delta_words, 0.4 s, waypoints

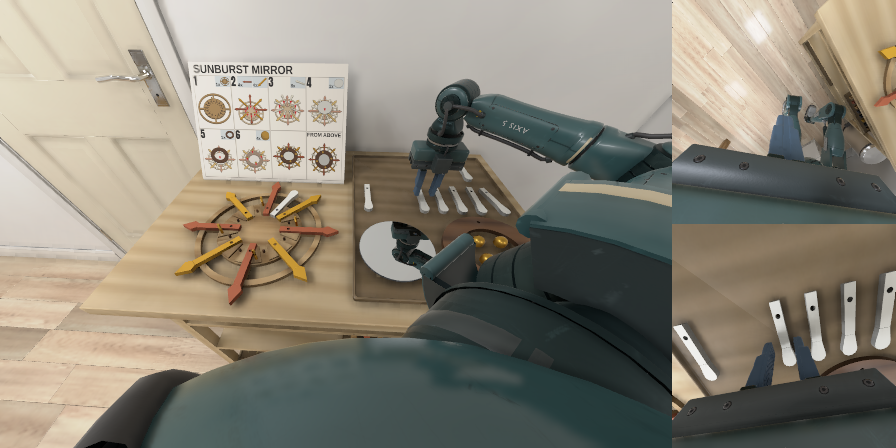R 225 347 458, -1 100 0, 100 1 -6, 28. L -377 214 8, 2 100 0, 81 -1 58, 0. Base. Head -37 46. Camera 1189, 0 72 70, 100 0 0

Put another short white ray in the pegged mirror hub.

R down 21 away 1 ccw 1 L open 1 B500500500
